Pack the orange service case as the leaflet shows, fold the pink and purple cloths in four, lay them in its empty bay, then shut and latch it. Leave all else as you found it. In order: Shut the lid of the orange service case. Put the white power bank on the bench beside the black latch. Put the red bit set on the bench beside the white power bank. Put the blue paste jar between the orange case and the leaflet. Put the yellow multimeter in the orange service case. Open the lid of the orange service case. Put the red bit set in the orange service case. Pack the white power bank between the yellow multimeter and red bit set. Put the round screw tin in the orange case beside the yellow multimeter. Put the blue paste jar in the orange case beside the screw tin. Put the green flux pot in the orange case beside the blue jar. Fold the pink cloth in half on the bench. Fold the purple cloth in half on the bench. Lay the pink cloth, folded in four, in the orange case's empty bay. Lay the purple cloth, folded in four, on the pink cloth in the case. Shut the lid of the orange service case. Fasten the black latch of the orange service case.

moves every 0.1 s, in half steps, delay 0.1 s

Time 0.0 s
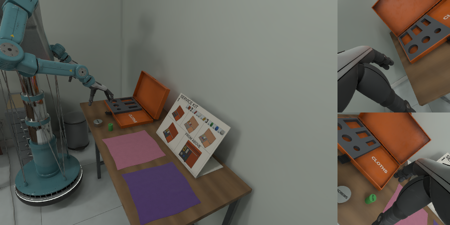C528 R417633508500600500579500562096t515488623i521606624m504606625e351561444 L358632584500600500421500438096t515512623i521394624m504394625e273589603

hold
R505494511t500506501i500494501m500494500 L498494513500502500500
R512482528501500498500t500511501i500489501m500488500 L493486535500506500500
R521470552t500511501i500488501m500488500 L482474559500512500500
R529460571503500497500t500508500m500494500 L466464578500518500500
R536452581503500497500t500510501i500495501m500498500 L454456588500520500500e445478591
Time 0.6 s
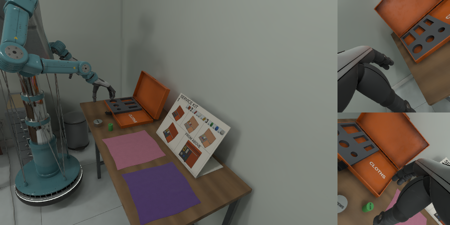C528 R420628516501600501579499562080t515499624i521593626m504595625e353563447 L355628593500600500418500443096t515512623i521394624m504394625e270589609

R536450583503500497500t500502500i500499500m500498500 L450454589500520500500e442468596
R536448583503500495500t500504500i500499500 L452454588500520500500e441460594
R536450583503500495500t501515500i500491500m500494500 L457456589500520500500e443450591
R536450583503500495500t500500499i500500499m500498500 L457456591501520502500
R536450583505500496500t500502500i500499500m500498500 L457456591501520502500
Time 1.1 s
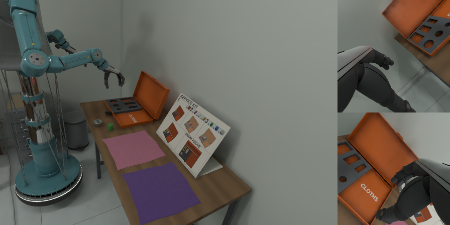C528 R430615538505600503578494562062t516512625i521586626m504590625e366571461 L342616617500600500408501460096t515512623i521394624m504394625e254580634

R536450583505500496500t499492500i500503500 L457456591498522501500
R536452583503500497500i500501500 L457456591498522501500
R536450583503500495500 L457456591500520500500
R536450583505500495500 L457456591500520500500
R536450583505500495500 L457456591500520500500
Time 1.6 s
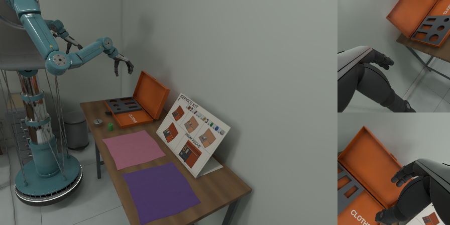C528 R440601561508599506578489561070t515505625i521589626m504590625e379575481 L331604641500600500402500479096t515512623i521394624m504394625e238556654

R536450583503500495500 L457456591498520501500
R536450583503500495500 L462462579498516501500
R536450583 L471470560500512500500
R536452581505500496500 L483482536500508500500
R536450581505500495500
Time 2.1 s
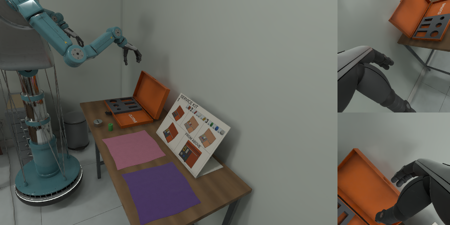C528 R450588583512599509578485561070t515504625i521589626m504590625e390571504 L321594662500600500400500494096t515512623i521394624m504394625e227530661

R536450581505500495500
R536450583503500495500 L499500498
R534452584503500495500
R534450584505500495500
R536450583505500495500
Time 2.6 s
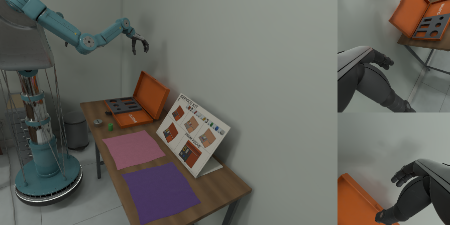C528 R460575606516598512577481561070t515504625i521589626m504590625e396559526 L321593662500600500400500495096t515512623i521394624m504394625e227528661

R536450581505500495500
R530458570
R524468554503500497500
R515482531
R508494512
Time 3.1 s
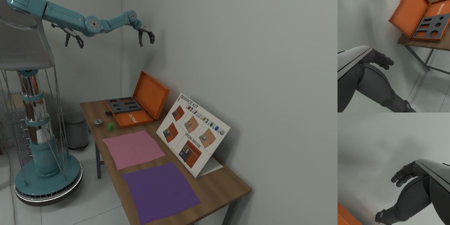C528 R468564624518597514576477560070t515504625i521589626m504590625e397539545 L321593662500600500400500495096t515512623i521394624m504394625e227528661

R502500501
hold
hold
B503495496
B509484485
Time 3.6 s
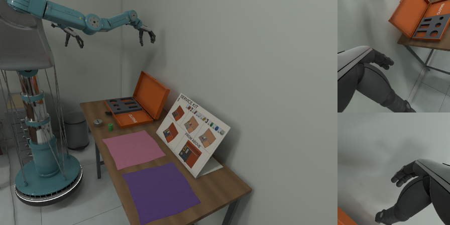C528 R468564625519597515576476560070t515504625i521589626m504590625e397536546 L321593662500600500400500495096t515512623i521394624m504394625e227528661

B516471473
B521462466
B522461465
B518468471
B510482484
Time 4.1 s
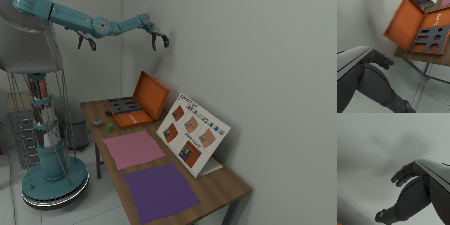C528 R496565596520597513583476551070t515504625i521589626m504590625e413536529 L353593650500600500400500506096t515512623i521394624m504394625e255528660

hold
hold
hold
hold
hold
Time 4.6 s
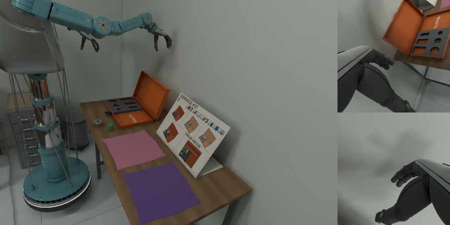C528 R497564593521597512583476550070t515504625i521589626m504590625e417536524 L356593649500600500400500508096t515512623i521394624m504394625e263528660

hold
hold
hold
hold
hold
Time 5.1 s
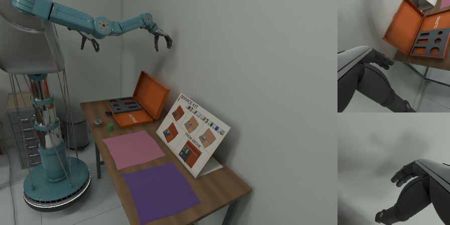C528 R497564593521597512583476550070t515504625i521589626m504590625e417536524 L356593649500600500400500508096t515512623i521394624m504394625e263528660

hold
R498506501e499508502 L498506501e500506500
R498518501e499520502 L500518500e500518500
R500530500e499534502 L500530500e500530500
R502540499e499542504 L500540500e500538500
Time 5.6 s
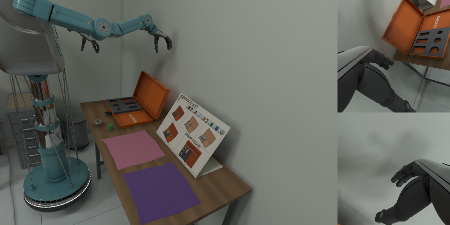C528 R497566593521597512583476550070t515504625i521589626m504590625e417538524 L356596649500600500400500508096t515512623i521394624m504394625e263529660

R502550499e499548502 L500548500e502544499
R500548500e499548502 L500548500e502544501
R500540500e501544502 L500542500e502538501
R500538500e501542502 L500538500e502534501
R500538500e501542502 L500536500e501534502
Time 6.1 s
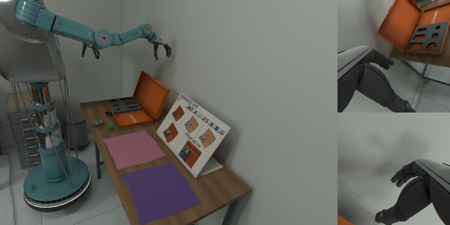C528 R498578593521597512583476550070t515504625i521589626m504590625e417550525 L356608649500600500400500508096t515512623i521394624m504394625e263540660

R500538500e502542501 L500536500e501534502
R501534502e502542501 L500534500e501532504
R500538500e502546501 L500538500e503536503
R500538500e502546501 L500540500e502536501
R500540500e502546501 L500540500e502536501
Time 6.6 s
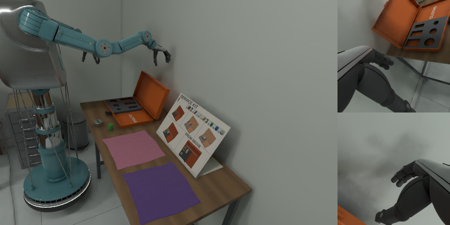C528 R498589593521597512583476550070t515504625i521589626m504590625e417562525 L356618649500600500400500508096t515512623i521394624m504394625e263549660

R500540500e502546501 L500540500e503536503
R500538500e502546501 L500536500e503532503
R500538500e503546503 L501538502e503532503
R500538500e503546503 L501538502e503532503
R500538500e503548503 L500538500e503532503
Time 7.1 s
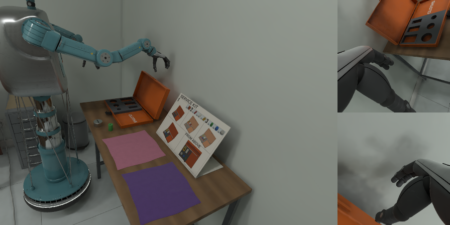C528 R498599593521597512583476550070t515504625i521589626m504590625e417575525 L356629649500600500400500508096t515512623i521394624m504394625e264559661

R500538500e503548503 L499538498e503532503
R500536500e503548503 L500536500e503530503
R500526500e505544503 L500526500e501522504
R498514501e503530503 L500514500e501512504
R500502500
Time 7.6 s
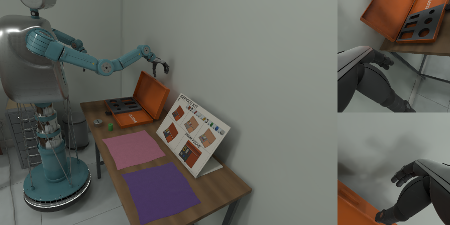C528 R498608593520597512583476550070t515504625i521589626m504590625e418587526 L356637649500600500400500508096t515512623i521394624m504394625e264566662

hold
hold
hold
hold
R499518496
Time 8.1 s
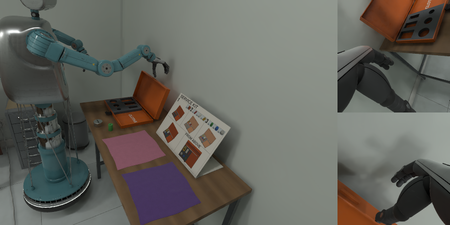C528 R498608593521597512583476550070t515504625i521589626m504590625e418588526 L356637649500600500400500508096t515512623i521394624m504394625e264567662

R498536492
R495552489
R488560489
R485562490500502500500
R485558490e490534474
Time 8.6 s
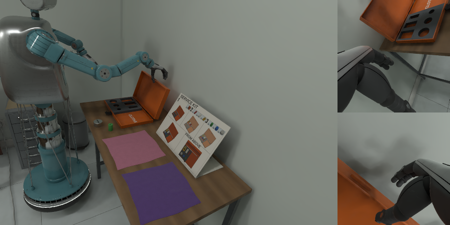C528 R496619591521597512583476550070t515504625i521589626m504590625e416595524 L356637649500600500400500508096t515512623i521394624m504394625e264567662

R487550491e495528474
R490540493e493522483
R495522497
R498508501
hold
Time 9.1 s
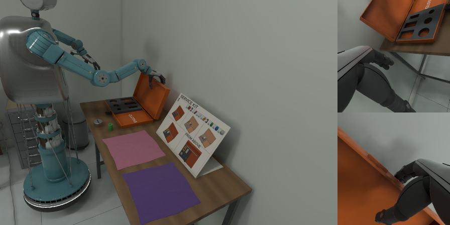C528 R493629589521597512584476549070t515504625i521589626m504590625e414602519 L356637649500600500400500508096t515512623i521394624m504394625e265567662

R500500500
R497498497
R482492488501500498500e497518476
R462488477503500495500e495532452
R445484466503500495500e490542436
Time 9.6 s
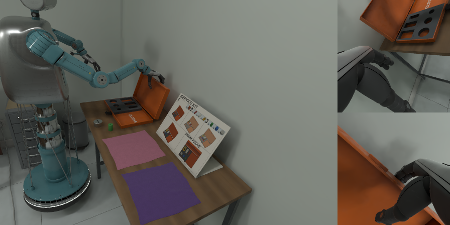C528 R491628588522597513584474549071t515504625i521590625m504590625e414603517 L356637649500600500400500508096t515512623i521394624m504394625e265567662

R432482459503500495500i500498500e481548435
R425486457506500492500i500497500e467552437
R423492455507500488500i500496500
R425500455508500485500
R425508455508500485500i500497500
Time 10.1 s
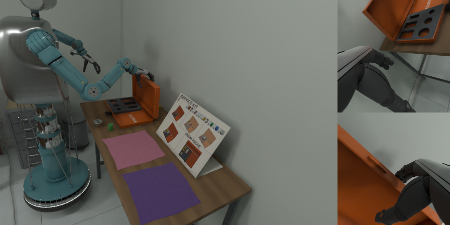C528 R473624577531593518581464547071t515504625i521590625m504590625e407616500 L356637649500600500400500508096t515512623i521394624m504394625e265567662

R427514456508500485500
R427520456508500485500
R430530460508500485500
R435540462508500485500i500499501
R442552465509500487500i500500501
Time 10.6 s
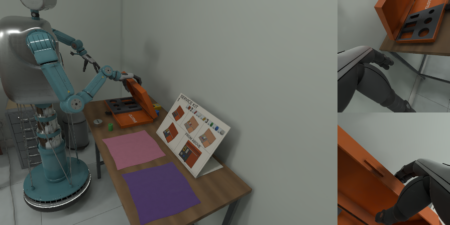C528 R454629566544586526574449544070t515504625i521588625m504590625e389627483 L356637649500600500400500508096t515512623i521394624m504394625e264567662

R447558467509500487500i500501500
R452564470509500487500e414508454
R455568473507500488500
R462574477505500488500i500501500
R468576482504500491500
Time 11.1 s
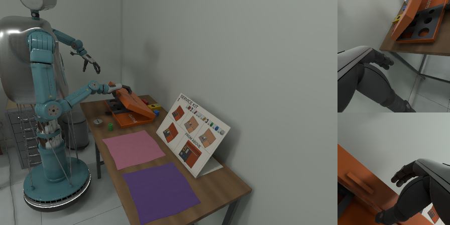C528 R441645558554578532567437539071t515503625i521589625m504590625e365631470 L356637649500600500400500508096t515512623i521394624m504394625e264567662

R473574485503500495500t501502499e436500508
R478568488501500498500e454498507
R480556489501500498500e466498505
R480544489501500498500e474498503
R482534488e484496496
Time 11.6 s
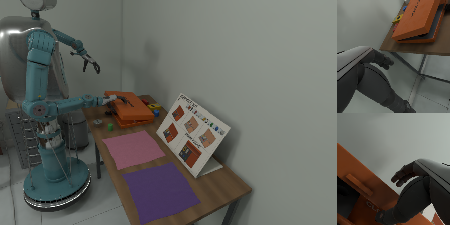C528 R434662554557575534564434538070t516504624i521589625m504590625e349631471 L356637649500600500400500508096t515512623i521394624m504394625e265567662

R483524490e491496492
R483516490t500502501e496496487
R480512489e498494480
R477502486t499501501e501492473
R477496486t499499500e495490474
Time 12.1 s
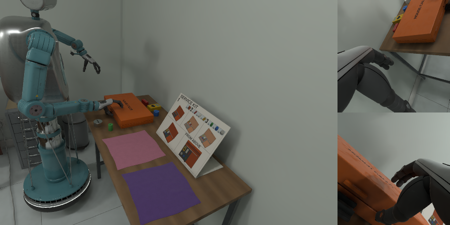C528 R429668551557575534564433538069t516505625i521589625m504590625e346630468 L356637649500600500400500508096t515512623i521394624m504394625e265567662

R485498490
hold
R500500500
hold
R502496499 L504500501t500498501i500502501m500503500
R502480499 L521498502t500492501i500508501m500508500
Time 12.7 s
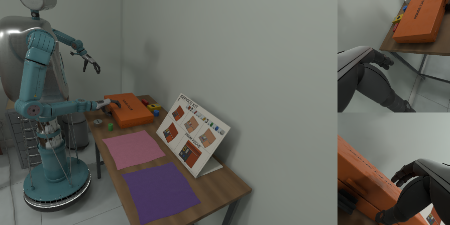C528 R426667550557575534564433538070t515504624i521589625m504590625e345628465 L356637649500600500400500508096t515512623i521394624m504394625e265567662

R505460496496498501500 L545494506500502500500t500489501i500511501m500512500
R515442487491494505500e552486450 L569490507t500488500i500513500m500512500
R523436479484488511500 L586488509500504500500t500488500i500511500m500512500
R526440474479484514500 L598488507t500494500i500503500m500502500
R526448474476482517500 L602488508500504500500i500501500m500501500
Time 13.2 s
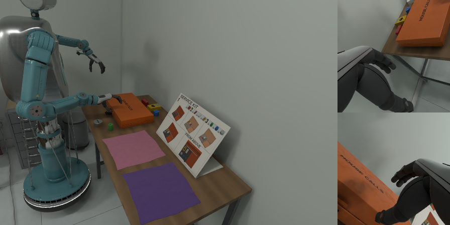C528 R429656547553579531565438545070t515504624i521589625m504590625e356625456 L370636650500600500400500509073t515497624i521410625m504409625e275585661

R527450471476480517500 L603486510502504499500t500497500i500501500m500501500
R529450471478480519500 L605486512502504499500t500485500i500509500m500506500
R529452471478480519500 L607486511t500498500i500502500m500503500
R529452471478480519500 L605488510501504498500m500502500
R529450471481480520500 L603488510501504498500
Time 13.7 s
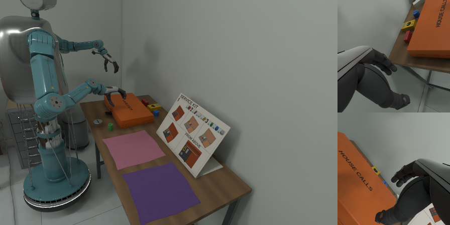C528 R436642539536591521563460567070t515504624i521589625m504590625e388607441 L398632653499600500401499513056t515486625i521416626m504414625e304597659

R531450470481478522500 L603488512500504500500
R531452468481478522500 L605486512
R531452468483480521500 L605486512501502498500t500501500
R528454473485480521500 L599488511501502498500
R524458476487482520500 L591490512501502498500
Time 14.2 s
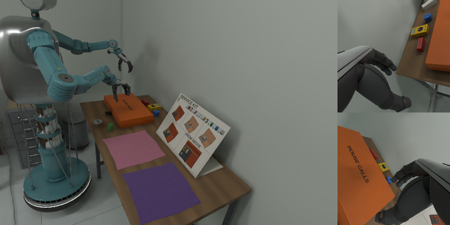C528 R444630530516598508553485584070t515504624i521589625m504590625e405581435 L426629656499600499401499516063t515492624i521414625m504414625e333592651

R521464479490484517500 L578492511501502498500
R514474484493488512500 L559492508
R509482489494492510500 L542494509
R507488494496494507500 L529498506502500499500
R503494497 L516500504
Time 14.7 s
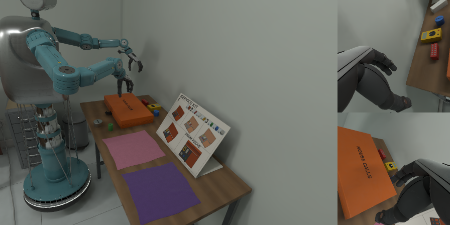C528 R448621525502600500543499590070t515504624i521589625m504590625e409576437 L444626658500600499402500518064t515492624i521414625m504414625e355577638

hold
L501502502500500500500
hold
hold
R500500500
